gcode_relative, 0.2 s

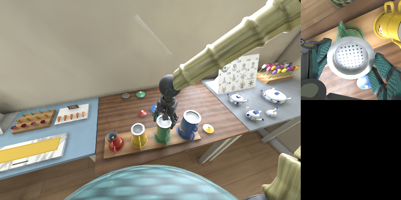R 470 -88 990, 0 0 -100, 50 87 0, 81. Base. Camera 131 -3 1489, 70 -2 -71, -3 -100 0

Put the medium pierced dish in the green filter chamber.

G91 G1 X5.0 Y-1.3 Z-7.8 A0.0 B0.0 C0.0 S71.4
